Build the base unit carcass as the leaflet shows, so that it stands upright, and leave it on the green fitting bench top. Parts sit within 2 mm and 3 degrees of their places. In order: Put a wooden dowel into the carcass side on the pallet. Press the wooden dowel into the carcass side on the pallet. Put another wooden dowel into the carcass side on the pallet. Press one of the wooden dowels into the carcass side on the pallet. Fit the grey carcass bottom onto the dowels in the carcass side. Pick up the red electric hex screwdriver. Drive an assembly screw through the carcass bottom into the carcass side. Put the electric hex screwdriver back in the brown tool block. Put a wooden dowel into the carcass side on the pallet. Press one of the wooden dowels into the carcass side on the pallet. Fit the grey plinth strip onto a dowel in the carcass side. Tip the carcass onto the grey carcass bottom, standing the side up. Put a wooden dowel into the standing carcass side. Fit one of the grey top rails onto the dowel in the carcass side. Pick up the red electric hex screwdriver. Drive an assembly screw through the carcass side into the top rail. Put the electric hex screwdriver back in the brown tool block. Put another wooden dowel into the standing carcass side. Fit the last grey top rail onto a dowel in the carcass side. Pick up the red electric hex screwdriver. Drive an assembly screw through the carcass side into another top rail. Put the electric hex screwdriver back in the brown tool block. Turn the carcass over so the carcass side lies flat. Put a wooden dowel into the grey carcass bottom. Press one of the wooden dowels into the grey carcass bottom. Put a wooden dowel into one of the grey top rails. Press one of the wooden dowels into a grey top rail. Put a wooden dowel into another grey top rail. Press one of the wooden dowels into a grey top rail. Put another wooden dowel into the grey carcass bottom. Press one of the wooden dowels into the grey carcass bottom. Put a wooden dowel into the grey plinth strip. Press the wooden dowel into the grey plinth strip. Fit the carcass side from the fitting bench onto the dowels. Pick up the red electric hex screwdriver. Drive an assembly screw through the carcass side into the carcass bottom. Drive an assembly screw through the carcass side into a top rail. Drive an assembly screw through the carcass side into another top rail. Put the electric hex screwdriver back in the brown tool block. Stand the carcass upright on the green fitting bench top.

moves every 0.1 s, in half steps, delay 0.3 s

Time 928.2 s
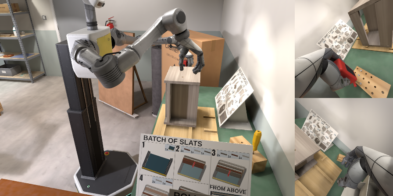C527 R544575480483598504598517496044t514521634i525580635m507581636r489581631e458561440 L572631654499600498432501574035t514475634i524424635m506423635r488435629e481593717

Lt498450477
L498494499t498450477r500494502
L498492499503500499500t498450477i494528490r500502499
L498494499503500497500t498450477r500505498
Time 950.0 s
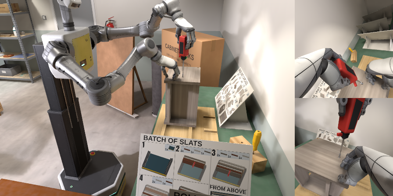C527 R528602532511593534597497476024t515531634i524570636m507571635r488572631e441591460 L547562536501600500431501573035t514475634i526425635m507424635r488436630e496553625

Lt498450477r500507498
R500530500r498510504 Lt498450477r500506498
L503514499t498451477r500498500
Lt498451477r500494502
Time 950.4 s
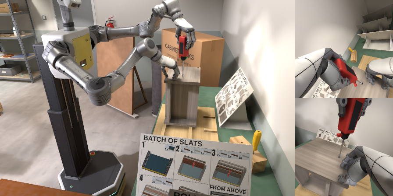C527 R528602532511593534597497476024t515531634i524570636m507571635r488572631e441591460 L547562536501600500431501573035t514475634i527425635m507424635r488432631e496553625

Lt498451477r500495502
L502514501t498451478r500503499
Lt498451478r500504499
L501514498t498451477r500502499
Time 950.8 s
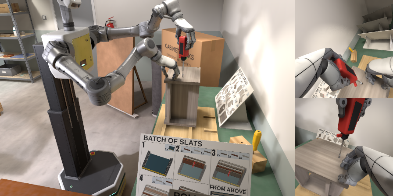C527 R528602532511593534597497476024t515531634i524570636m507571635r489571631e441591460 L547563536501600500431501573035t514475634i527425635m507424635r488432631e496553625

L501514498t498450477r500498501
Rr497510504 L501514498t498451478r500496501
L503514499t498451478r500498500
L503516499t498451478
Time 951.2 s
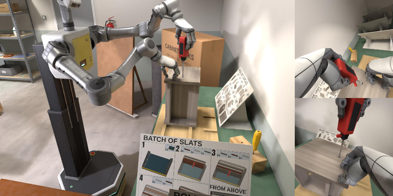C527 R529602532511593534597497476024t515531634i524570636m507571635r489571631e441591460 L547563536501600500431501572035t514475634i527425635m507424635r488435630e496553625

Lt498451478r500505499
Lt498451478i495530489r500505499
L501516498t498451478
Lt498451477r500495501
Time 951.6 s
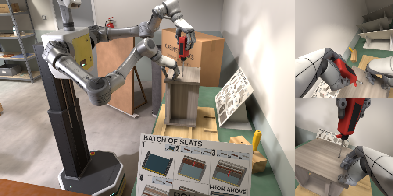C527 R528602532511593534597497476024t515531634i524570636m507571635r489571631e441591460 L547563536501600500431501572035t514475634i527425635m507424635r488432630e496554625

Lt498451477i498532487r500493502
L503516499t498451477r500494502
Lt498451478i498532488r500501500
L502516501t498451478i496530489m500519493r501507498
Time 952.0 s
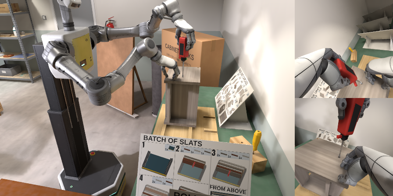C527 R528602532511593534597497476024t515531634i524570636m507571635r489571631e441591460 L547563536501600500431501572035t514475633i524424635m506424635r488435630e496554625

Lt498451478r500504499
L501516498t498451478r500496501
L501516498t498451477i496531488
Lt498451478
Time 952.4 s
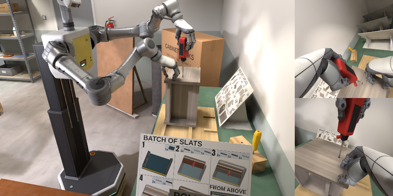C527 R528602532511593534597497476024t515531634i524570636m507571635r489571631e441591460 L547564536501600500431501572035t514475634i526424635m507424635r489436630e496554626

L503516499t498451478i498532488r500501500
L503516499t498451478i500533487
Lt498451478
L503518499t498451478i495530489r500497500
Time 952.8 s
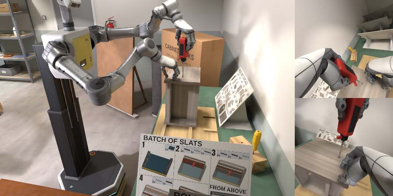C527 R529602532511593534597497476024t515531634i524570636m507571635r489571631e441591460 L547564536501600500431501572035t514475633i522423635m506424635r488433631e496554626

Rr497510503 Lt498450477i492528490
Lt498450477r500498500
L501518498t498451478i496531488r501506498
Lt498451478i498533487
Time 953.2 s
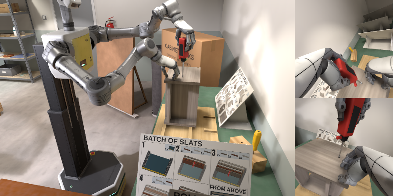C527 R528602532511593534597497476024t515531634i524570636m507571635r489572631e441591460 L547565536501600500431501572035t514475634i528424635m507424635r488432631e496555626

Rr498510504 Lt498451478i498533487
L503518499t498451478i496532488r500502500
Rr498509504 Lt498451477i492528489r500496502
Lt498451477i493529489r500494502
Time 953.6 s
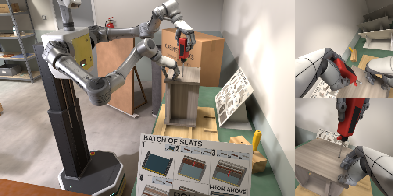C527 R528602532511593534597497476024t515531634i524570636m507571635r488572631e441591460 L547565536501600500430501572035t514475634i529424635m507424635r489435629e496555626

L500518500t498451478i495531488
Rr498509505 L500518500t498452479i497533488
Lt498452479r500497501
L503518499t498453478i498534487r500498500
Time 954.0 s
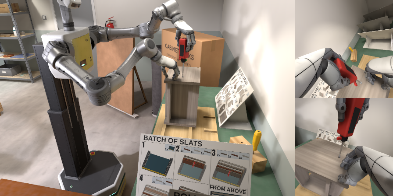C527 R528602532511593534597497476024t515531634i524570636m507571635r489572631e441591460 L547565536501600500430501572035t515474633i525423635m506423635r489435630e496555626

Lt498452478r500499500
L503518499t498452478i496533488r501500500
L501518498t498452478i493530489r500503499
Lt498451478
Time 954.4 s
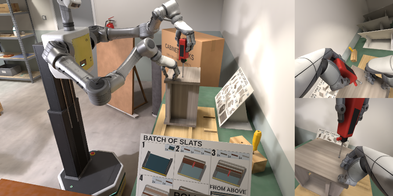C527 R528602531511593534597497476024t515531634i524570636m507571635r489571632e441591460 L547566536501600500430501572035t515475633i528423635m507423635r488434630e496556626

Lt499452478r499500500
Lt499452478i494532488r500498501
Lt498452478
Lt498452478i496533487
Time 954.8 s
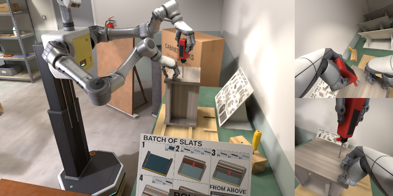C527 R529602531511593534597497476024t515531634i524570636m507571635r489571632e441591460 L547566536501600500430501571035t514475633i527423635m507423635r488435630e496556626

Rr497510503 Lt498452478i498534487r501497501
Lt498452478
Lt498452478
Lt498452478r500499500
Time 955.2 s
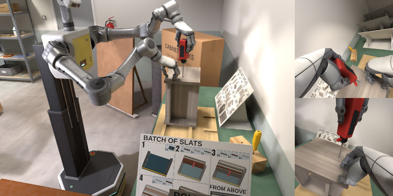C527 R529602531511593534597497476024t515531634i524570636m507571635r489571632e441591460 L547566536501600500430501571035t515475633i526423635m506423635r488435630e496556626

Lt498452478
Rr498510504 Lt498452478
Lt498452478
Lt498452478r501500500
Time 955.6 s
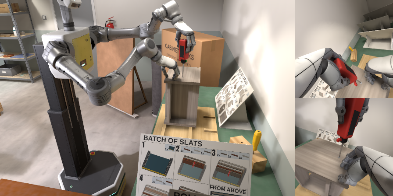C527 R529602532511593534597497476024t515531634i524570636m507571635r488571631e441591460 L547567536501600500430501571035t515475633i526423635m507423635r489434630e496556626

Rr498511505 Lt498452478
Lt498452478
Lt498452478r500499500
L500510500t498452478
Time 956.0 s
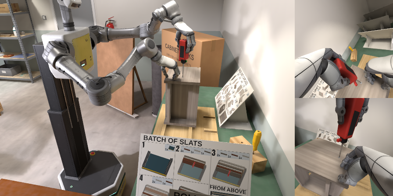C527 R529602532511593534597497476024t515531634i524570636m507571635r489571631e441591460 L547567536501600500430501571035t515475633i526423635m506423635r489435630e496556626

Lt498452478
Lt498452478r501500500
Lt498452478
L501512498t498452478
Rr497511504 Lt498452478
L500512500t498452478
Lt498452478r500499500
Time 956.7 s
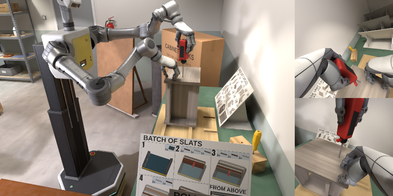C527 R529602531511593534597497476024t515531634i524570636m507571635r489571631e441591460 L547567536501600500429501571035t515475633i526423635m506424635r489435630e496556626

Lt498452478
L501514498t498452478
Lt498452478r501501500
Lt498452478
Lt498452478
Lt498452478r500498501
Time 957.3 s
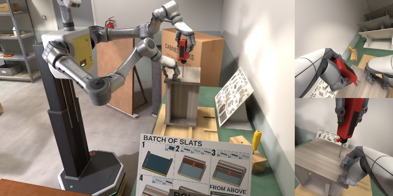C527 R528602532511593534597497476024t515531634i524570636m507571635r489571631e441591460 L547567536501600500429501571035t515475633i526423635m506424635r489435630e496556626

L500516500t498452478
Lt498452478r500497501
Lt498452478
L501518498t498452478
Lt498452478r501498500
Rr498510503 Lt498452478
Lt498452478r501500500
Lt498452478r500503499
Rr498510504 Lt498452478
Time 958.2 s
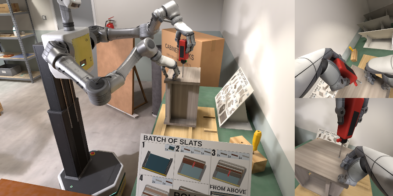C527 R528602532511593534597497476024t515531634i524570636m507571635r489572631e441591460 L547567536502600500430501571035t515475633i526423635m506423635r489435630e496556626

Lt498452478r501500500
Lt498452478r501499500
Lt498452478
L503516499501506503500t498452478r500501500
L503510499501492503500t498452478r500502499
Rr498509504 L500504500502478501500t498452478
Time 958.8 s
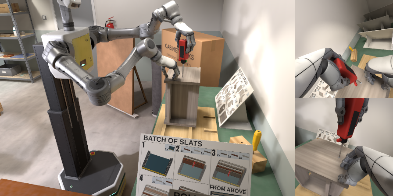C527 R528602532511593534597497476024t515531634i524570636m507571635r489572631e441591460 L547567536502600500430501571035t515475633i526423635m506424635r489435629e496556626

L500500500502470501500t498451478r501501500
Rr498510505 L500498500500468500500t498451478r500501500
L500496500500468500500t499451478m499519493r500499501
L500492500500472500500t499451478r499497501
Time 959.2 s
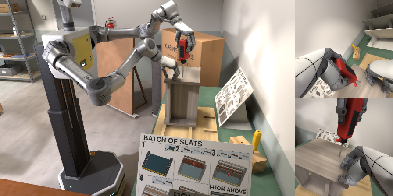C527 R529602531511593534597497476024t515531634i524570636m507571635r489571631e441591460 L547567536501600501418500558035t514475633i528425635m508423635r489436629e496556624

Rr497512505 L500490500500482500500t499450478i493530488r500496501
L500486500t499450477m497519493
L499480502t499450477r500502500
Rr497513504 L499476502t500450477r500505499
